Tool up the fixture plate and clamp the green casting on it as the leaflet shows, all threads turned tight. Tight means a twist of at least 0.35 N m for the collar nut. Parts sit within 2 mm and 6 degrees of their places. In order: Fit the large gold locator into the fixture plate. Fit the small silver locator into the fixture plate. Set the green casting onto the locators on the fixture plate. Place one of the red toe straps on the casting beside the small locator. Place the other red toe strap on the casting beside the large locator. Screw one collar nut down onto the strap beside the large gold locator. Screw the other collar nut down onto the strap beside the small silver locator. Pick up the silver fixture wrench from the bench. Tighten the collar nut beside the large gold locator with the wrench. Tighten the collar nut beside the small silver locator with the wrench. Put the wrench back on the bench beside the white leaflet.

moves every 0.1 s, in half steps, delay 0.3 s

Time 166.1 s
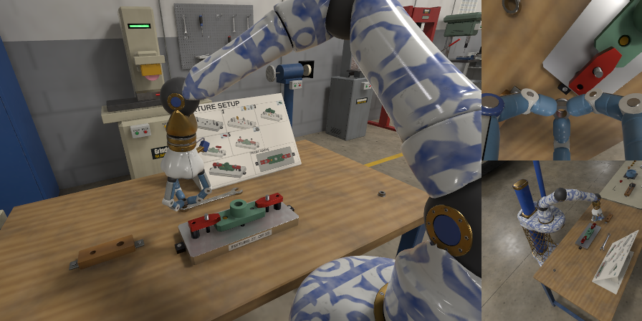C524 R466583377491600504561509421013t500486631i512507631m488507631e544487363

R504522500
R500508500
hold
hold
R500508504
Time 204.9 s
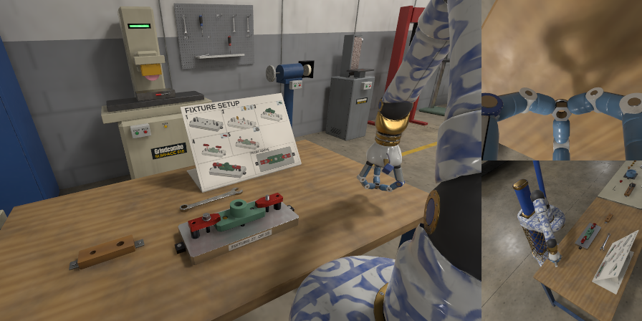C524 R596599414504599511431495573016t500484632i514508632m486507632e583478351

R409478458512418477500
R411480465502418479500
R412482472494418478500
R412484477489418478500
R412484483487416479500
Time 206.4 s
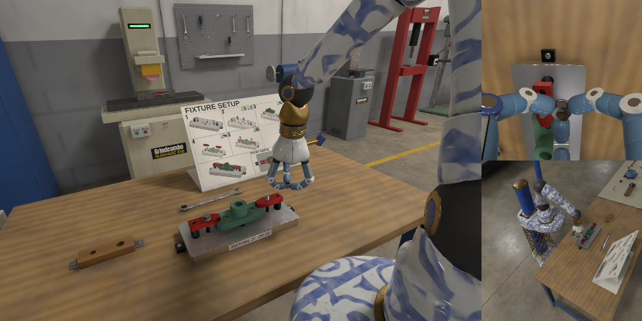C524 R525584395498600507500507400016t500484632i514508632m486507632e572471346

R493524501
R500514500
hold
hold
R500498500
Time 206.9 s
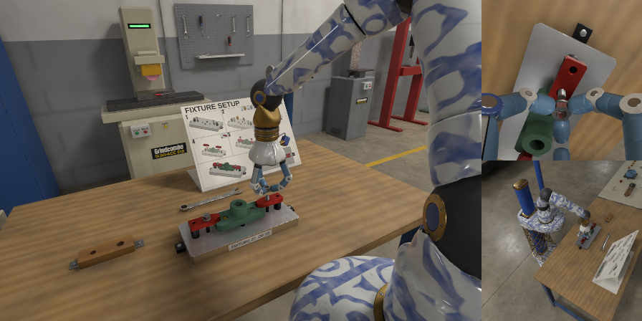C524 R514589398500600500535500406016t500484632i514508632m486507632e569480358

R500504500501498498500
R502514501500498494500
R501522503
R501522503
R500516500
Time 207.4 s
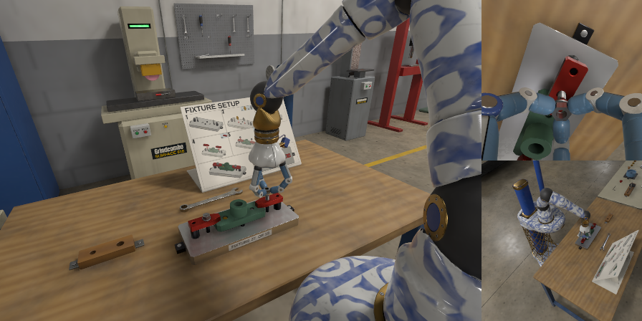C524 R514590398500600501535501406016t500484632i514508632m486507632e568480358

R500510500501500498500
R500502500
Rt500504498i492494494m509495494
hold
R500502500500514500500
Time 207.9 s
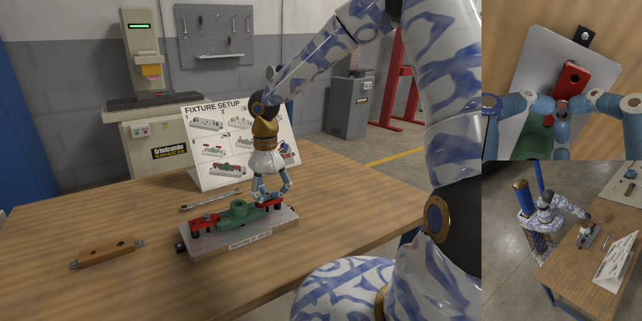C524 R514594398503600501535500406016t500484631i514508632m487508632e566482360

R499502502500538500500
R501500503500568500500
R501500503500596500500
R501500503500614500500
R501502503499618497500
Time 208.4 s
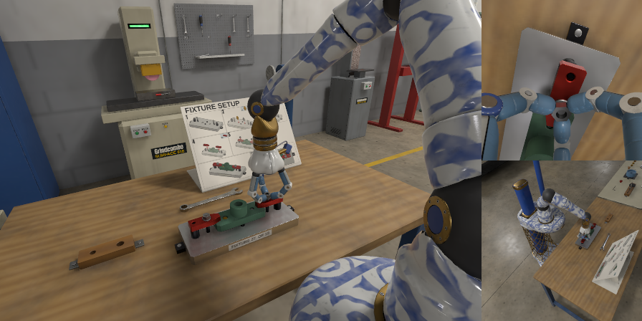C524 R514594398503600500518500402016t500484632i514507632m487508632e565482360

R502502501499618497500
R502500501501618498500
R502500501500620500500
R502502501500618500500i491496494m507494495
R502502501499618497500
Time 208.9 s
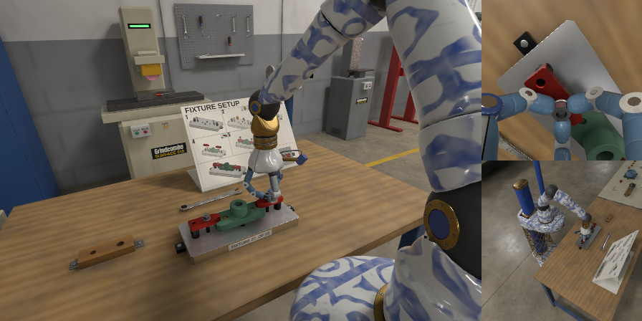C524 R514594398502600497433500425016t500484632i514507632m487508632e558479357

R503500499499618497500
R503500499501618498500
R503502499500618500500
R501502498500618500500
R501502498499618497500
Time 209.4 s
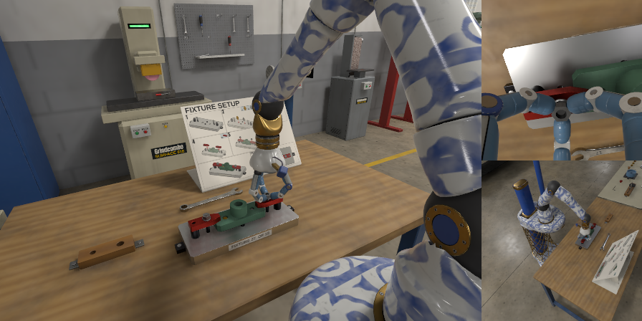C524 R514594398499600497403500523016t500484632i514507632m487508632e551476352

R501502498499616497500
R501502498501616498500
R501502498501618498500
R499502497498618499500i490497494
R499502497498618499500
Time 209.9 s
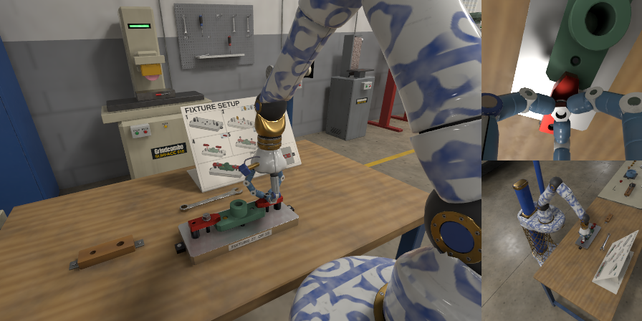C524 R514594398497600500484500599016t500484632i514506632m487508632e544474348

R498502499501618498500e469500485
R498502499501618498500
R498502499499618497500
R498502499499616497500
R498502499499616497500
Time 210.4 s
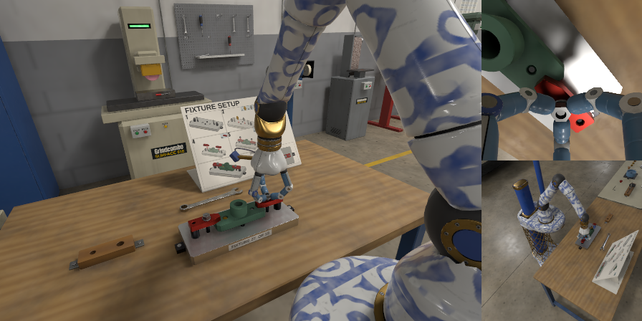C524 R514594398498600503579500561016t500484632i514507632m487508632e536473343

R498502499501618498500
R497502501499618497500
R497502501499618497500
R497502501499616497500m507493495
R499502502501602498500
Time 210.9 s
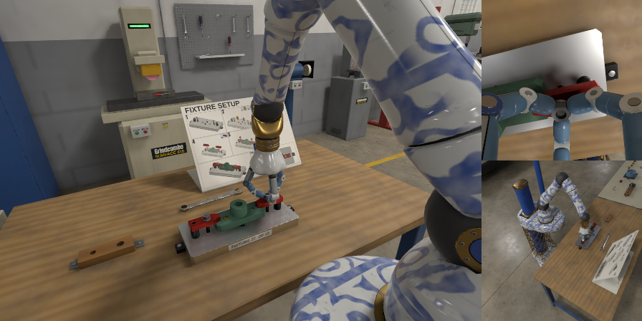C524 R515594398501600503596500471016t500484632i514507632m487508632e526475339

R499502502501578498500e465518490
R499502502500550500500
Re480512496
hold
hold
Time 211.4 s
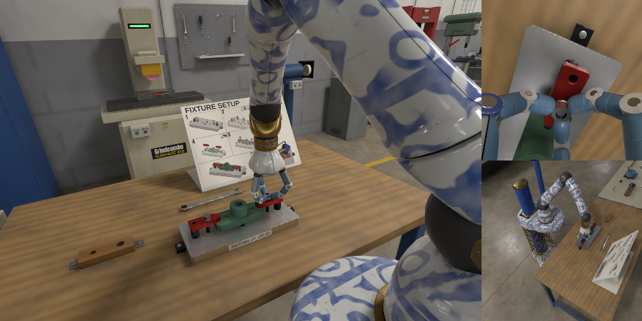C524 R514594398503600501532500405016t500484632i514507632m487507632e516478336

hold
Rt500502499i495498497m504496498
R499500502t500501500i499500500m501500500
R499500502498496499500t500499500i501500500m499500500e488508497
R499502502498490499500t500498500i502501500m498501500e486510496
R499502502500474500500t500497500i503501500m498501500
R500502500499452502500t500496500i503502500m497501500
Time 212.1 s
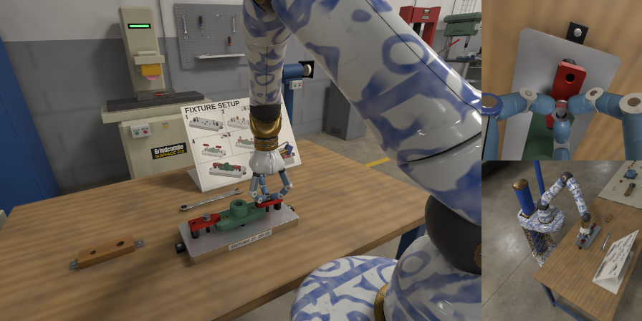C524 R514594398503600501523500403016t500484632i514507632m487508632e514480335

R500500500497422501500i503502500m497501500
R500500500497398501500m497502500
R500498500497386501500
R501498498497386503500
R500498500497386503500
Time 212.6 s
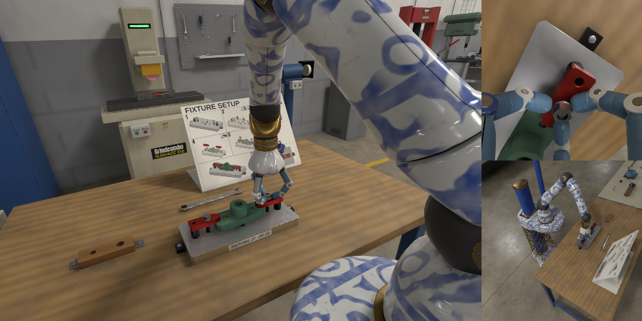C524 R514594398503600500555498417023t500480632i517509632m484509632e515479336

R500498500497386503500
R500498500497386501500
R500498500497386501500
R500500500497384503500
R502500501497386503500t500499501
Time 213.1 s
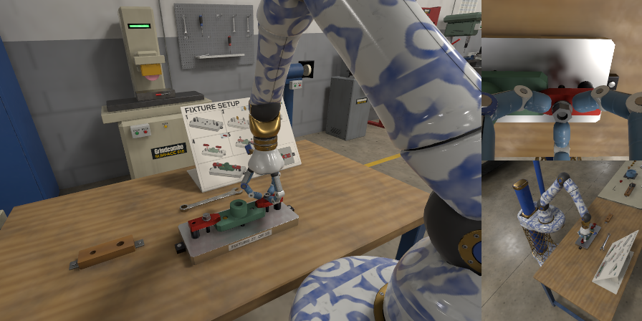C524 R514594398503600500600497506026t500479632i518510632m482511632e524476340

R502500501497386503500
R500498500497386503500
R500500500497386503500
R500500500497386501500
R500500500499384502500
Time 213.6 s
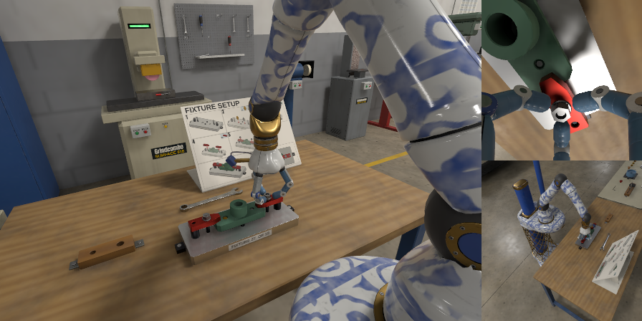C524 R514594398503600500545499589027t500478633i518510632m482511632e532474343

R500500500498386504500
R500500500497386503500
R500500500497386501500
R500500500497386501500
R501500498497386501500
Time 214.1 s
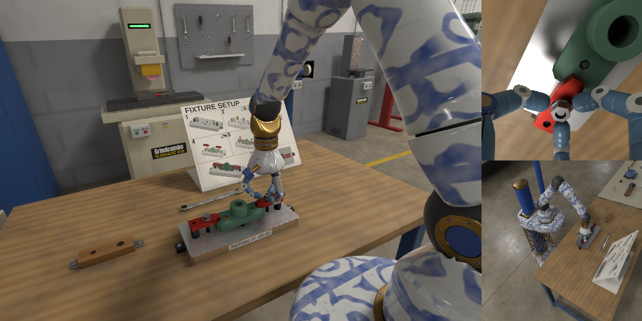C524 R514594398502600501454500589027t500478633i518510632m482511632e540474347

R500500500498386504500
R500500500498386504500
R500500500499386502500
R500500500499386502500
R500500500499386502500
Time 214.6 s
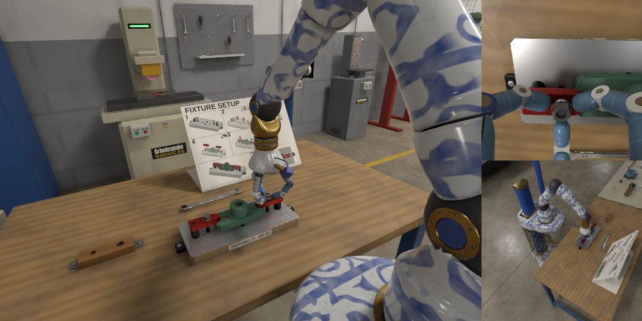C524 R514594398501600500400501494027t500478633i518510632m482511632e548475351

R500500500499386502500
R500500500499386502500
R501500498498390504500
R502500501499412502500e538516518
R502500501499438502500
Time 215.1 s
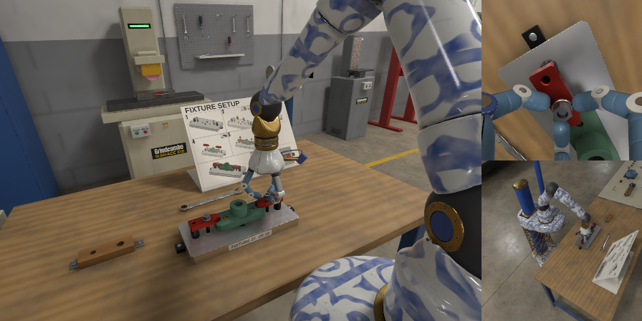C524 R514594398501600500455500411027t500478633i518510632m482511632e556477355

R500500500500468500500
R498500499500488500500
hold
hold
Rt500503500i498499501m502499501
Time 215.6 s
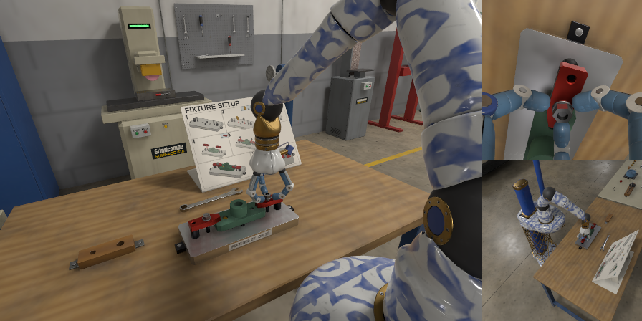C524 R514595398501600499523499403027t500478633i518510632m482511632e563480358

Rt500506500i496498501m504498501
Ri496498500m504498500
Rt500505500i495497500m505497500
Rt500504500i499500500m505497500
Rt500499500m505497500
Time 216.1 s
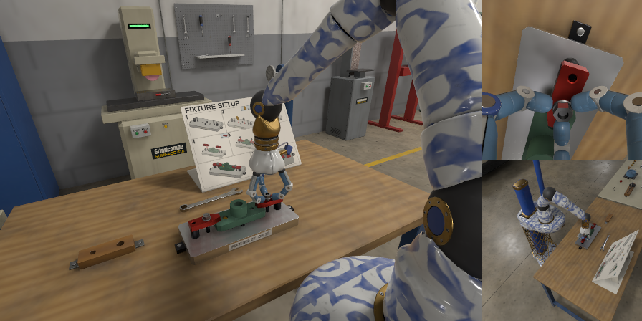C524 R514595398501600500523499403021t500482633i516509633m484510633e563480358

Rt500501498i496498497m502498497
Rt500503497i493496495m504497495
R502502501500504500500m504498496
R500500500500526500500i495497497
R501498498500554500500i494496497
R501498498500584500500m505497496
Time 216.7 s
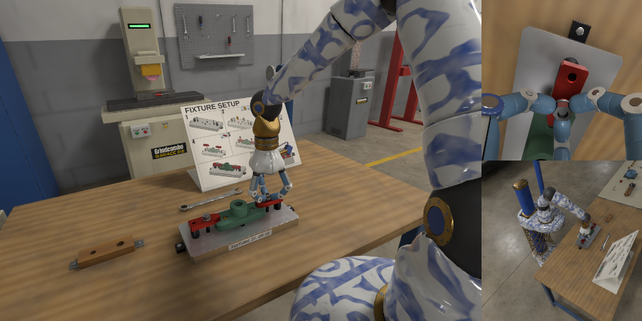C524 R514594398501600500523499403016t500484632i515509633m487507633e563480358

R501498498500606500500t500504498i493496496m506496496
R501498498500616500500t500505497i492497495m507495495
R500498500501616498500i491497495
R500498500501616498500t500506496i491496494m508495494
R500498500501616498500
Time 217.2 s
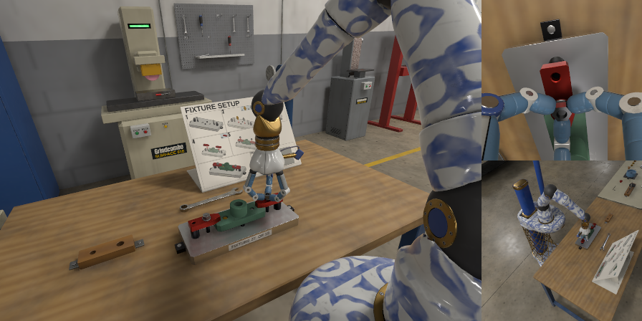C524 R514594398500600500467499406015t500484632i514507632m487508632e559478355

R500498500501618498500
R500498500501616498500
R501498498500618500500
R501498498498616499500
R501498498499616497500
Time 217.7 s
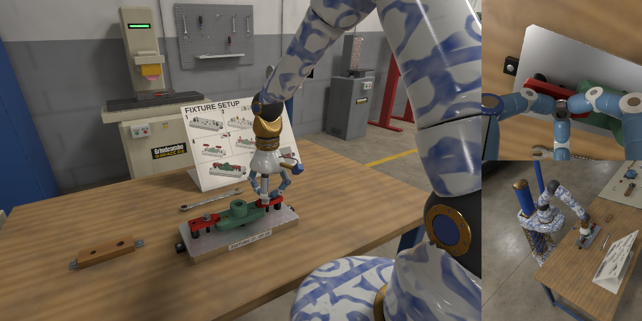C524 R514594398500600501404500472015t500484632i514507632m487508632e550475351

R500498500499616497500
R501498498501616498500
R501498498501618498500
R501498498501616498500
R501498498499616497500m508494494
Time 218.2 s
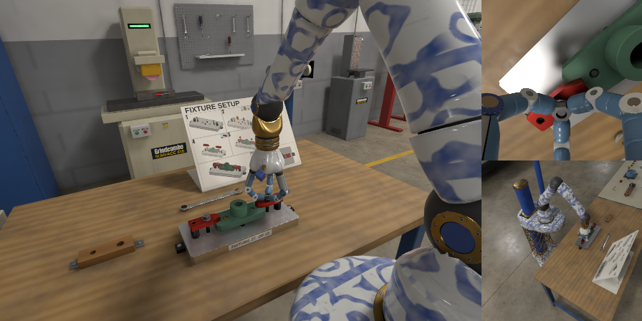C524 R514594398500600500438500578015t500485632i514507632m487508632e542474347

R501498498499616497500
R501498498501618498500
R499498497501616498500
R501498498499616497500
R500498500499616497500
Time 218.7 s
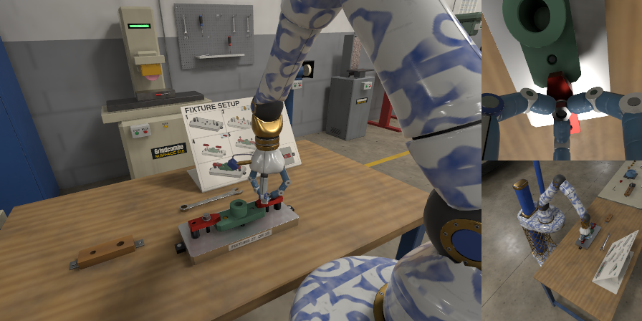C524 R514594398501600500538500592015t500485632i514507632m487508633e534474344

R498498499499616497500i491497495m508493493
R499498497501618498500
R499498497501616498500
R498498499499616497500
R500498500498616499500
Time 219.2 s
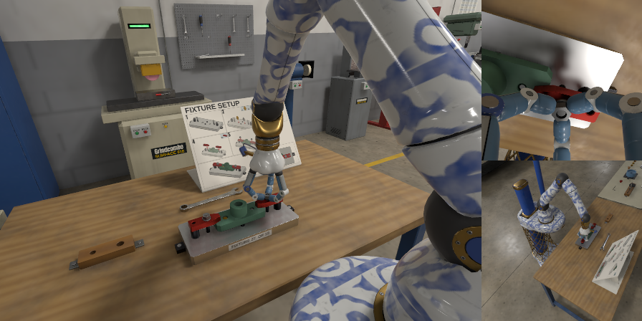C524 R514594398500600499599500511015t500485632i514507632m487508633e526475341

R500498500499616497500
R498498499499614497500
R498498499501592498500
R498500499500564500500
R500498500500532500500
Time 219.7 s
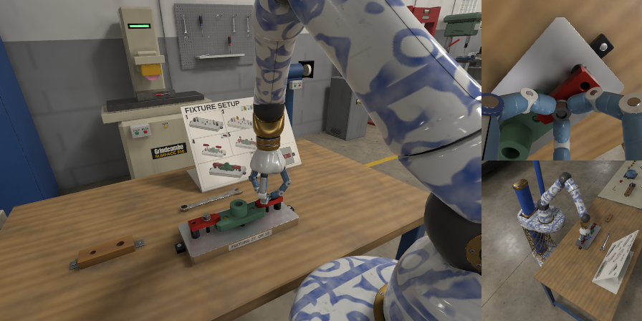C524 R514594398499600500566500425015t500485632i514507632m487508633e518478337

R500498500498510499500
hold
hold
Rt500505497i493498496m506494494e492502494
Rt500502499i498499499m502498498
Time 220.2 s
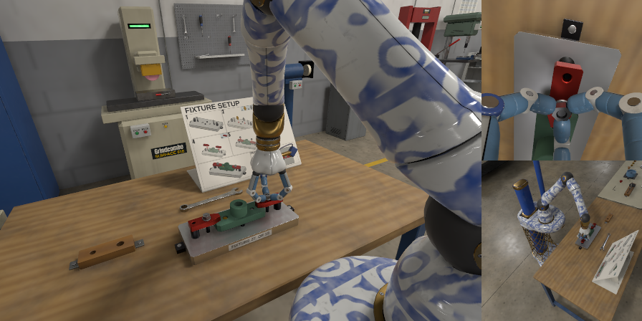C524 R514594398500600500511500401015t500485632i514507633m487508633e513480335

R500496500500498500500t500499500i501500500m499500500e490504494
R500496500500492500500t500498500i501501500m499501500e492504494
R500500500502472501500t500497500i502501500m498501500e501500498
R500502500502450501500t500497500i503502500m497502500
R501500498499420502500t500496500i504502500m496502500
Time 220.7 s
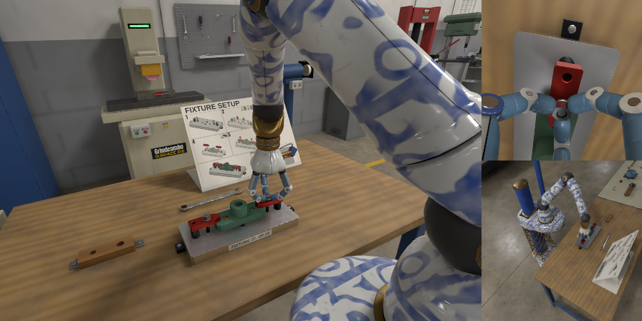C524 R514594398500600500511500401016t500484633i514507633m487508633e512481334

R501500498499398502500i503502500
R500498500501386503500e542478518
R500498500501384503500m499501500
R500498500501384503500
R500498500501384503500
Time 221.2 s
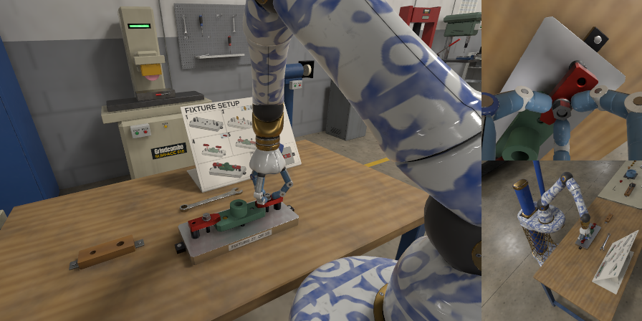C524 R514594398500600499563500422025t500479632i518510633m483510633e516479336

R500498500501382503500
R502498501501384503500
R500500500501384503500
R500500500501384503500
R500500500501384503500
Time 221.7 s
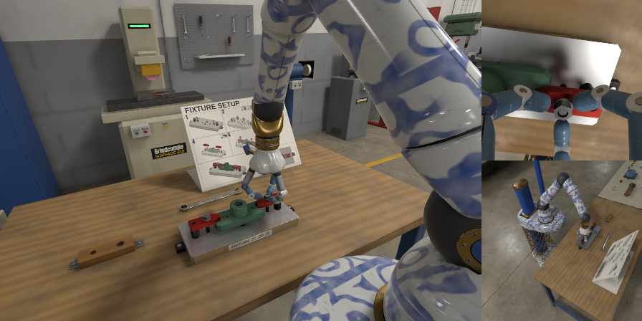C524 R514594398500600500599500517027t500479632i519510633m482511633e525475340

R502500501501386503500
R500500500500384500500
R500498500500384500500
R500498500501384503500
R500500500501384503500
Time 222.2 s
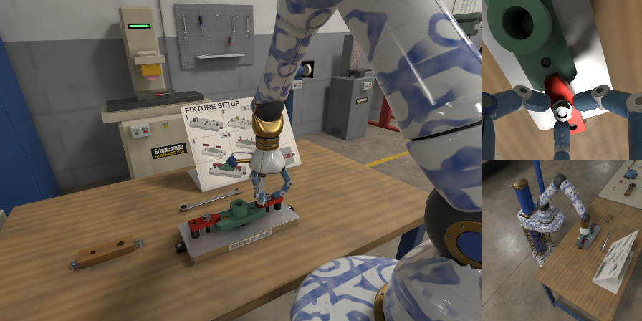C524 R514594398500600500533500594027t500479632i519510633m482511633e533474343

R500500500499384502500
R500500500499384502500
R500500500499384502500
R500500500502384501500
R500500500502384501500
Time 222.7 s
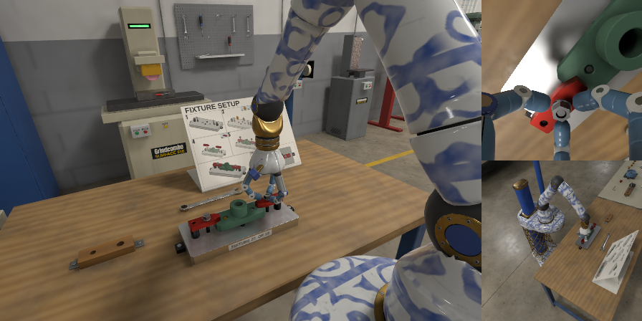C524 R514594398500600500434500575027t500479632i519510633m482511633e541473347

R501500498499384502500
R501500498499384502500
R500500500501384503500
R500500500502384501500
R500500500500384500500
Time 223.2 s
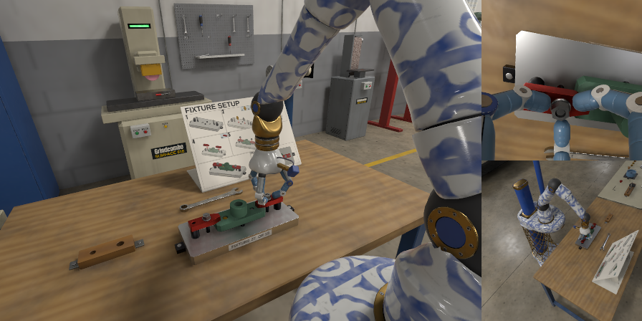C524 R514594398500600500402500478027t500479632i519510633m482511633e549474350

R500500500500384500500
R500500500499388502500
R501500498499410502500
R500500500501438503500
R500500500502468501500
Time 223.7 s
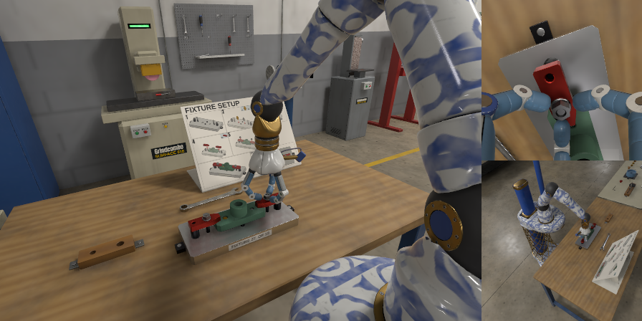C524 R514594398500600500471500404027t500479632i519510633m482511633e557477355

R500500500500488500500
hold
R500500500
Rt500503500i497499500m503498500
Rt500505500i495498500m505497500
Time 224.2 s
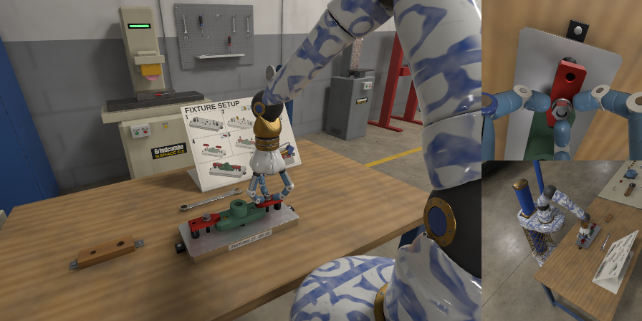C524 R514594398500600500521500402027t500479632i519510633m482511633e561478357

Rt500505500
Rt500504500i495497500m505497500
Rt500504500i495497500m505497500
Rt500499500i500500499m505497500
Rt500501499i498498498m502499498
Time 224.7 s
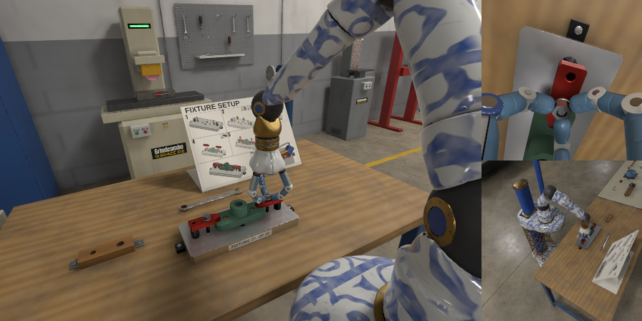C524 R514595398500600500521500402018t500483633i515509633m486508633e561479357

Rt500503497i494496495m505497495
Rt500505497i492495495m506496495
Rm506496495
R500500500500506500500
R500500500500528500500
R500500500500554500500
R502500501500584500500
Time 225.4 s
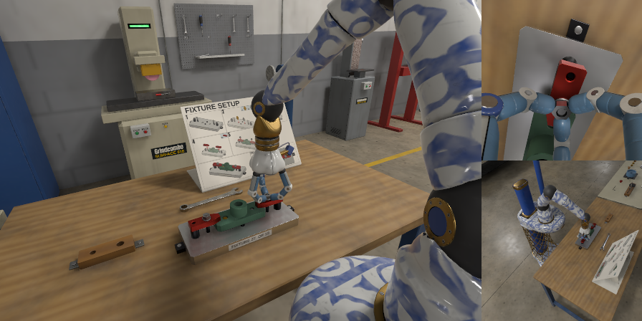C524 R514595398500600500521500402016t500483633i514508633m488507633e561478357

R502500501501606498500t500506497i491496495m507495494
R502500501499616497500t500506496m508494493
R500500500498618499500t500507496i490495494m510493493
R500500500500616500500
R500500500501618498500i490496494
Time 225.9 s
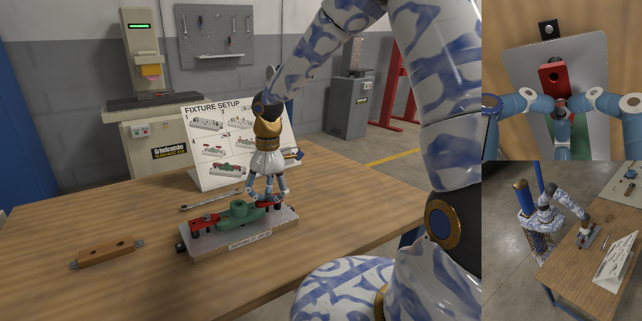C524 R514595398500600500464500407015t500484633i514507633m488508633e556476354

R501500498499618497500m509493492
R503500499499618497500
R503500499501618498500
R501500498501616498500
R501500498500616500500
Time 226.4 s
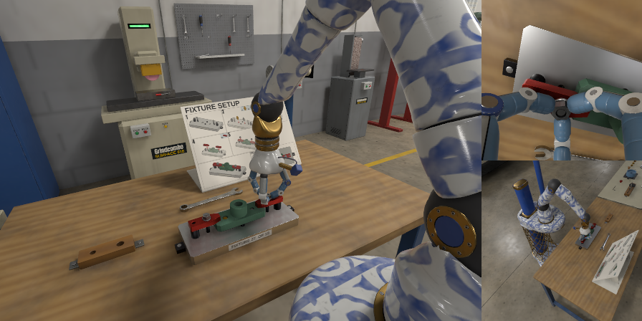C524 R514594398500600500401500487015t500484633i514507633m488508633e548474350

R501500498498618499500
R501500498499618497500
R501500498499616497500
R501500498501616498500
R501500498501618498500
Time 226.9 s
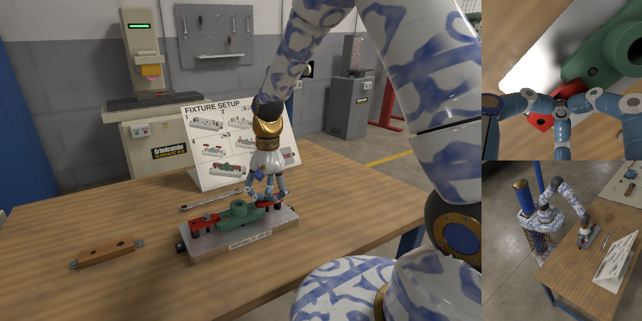C524 R514594398500600500441500581015t500484633i514508633m488508633e540474347

R499500497499618497500
R499500497499616497500
R499500497499616497500
R499500497499616497500
R499500497499618497500t500506496i490496495m509491492
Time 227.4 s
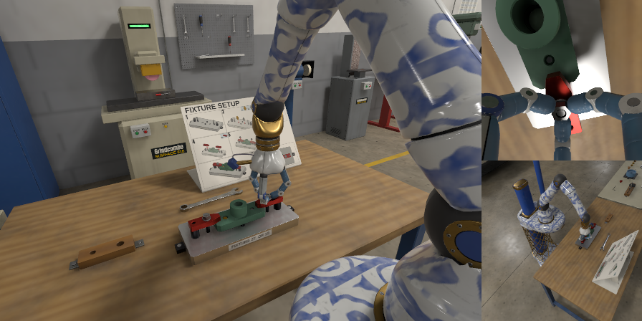C524 R514594398500600500543500590015t500484633i514507633m488508633e532474343

R499500497499618497500
R499500497499616497500
R499500497499616497500
R498500499499618497500
R498500499499618497500
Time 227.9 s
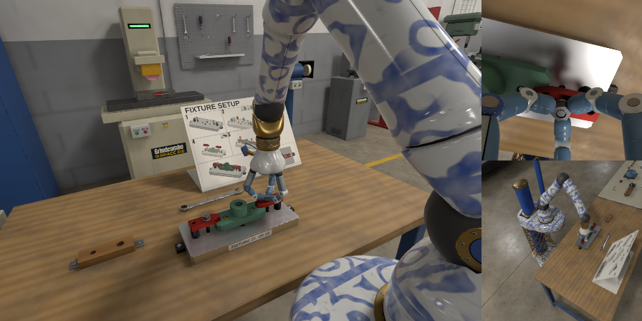C524 R515594398500600500600500506015t500484633i514508633m488508633e524476340

R498500499499616497500
R498500499499612497500
R498502499498590499500
R498502499500564500500e474516489
R498500499500534500500i490497494m509491491
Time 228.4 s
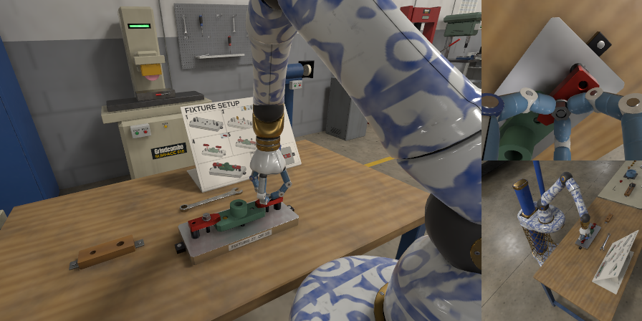C524 R514594398500600500562500421015t500484633i514508633m488508634e515479336

hold
hold
Rt500505497i492498496m507493493
Rt500502499i497499499m502497498
R500498500500496500500t500499500i501500500m499500500
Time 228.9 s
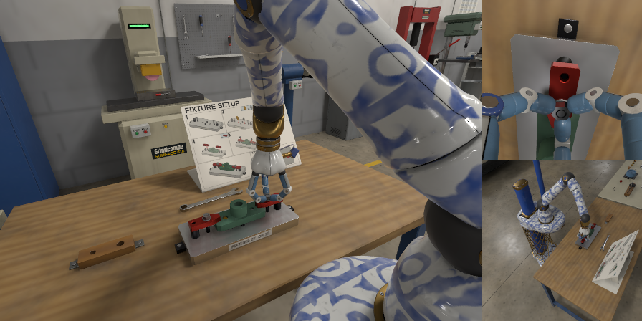C524 R514594398499600500505500400015t500484633i513507633m488508633e510482333

R500498500500490500500t500498500i501501500m499501500
R500500500500470500500t500497500i502501500m498501500
R500502500500448500500t500497500i502501500m497502500
R500500500500420500500t500496500i505503500m494503500
R500500500499398502500
R500498500501386503500i503502499m497501499
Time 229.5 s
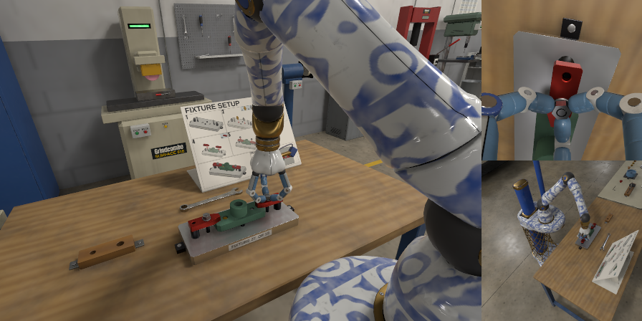C524 R514594398500600500510500401017t500483633i514508633m487508634e511482334

R499498502501384503500
R500498500501382503500
R500500500501382503500
R500498500501384503500
R500498500499384502500i499500500
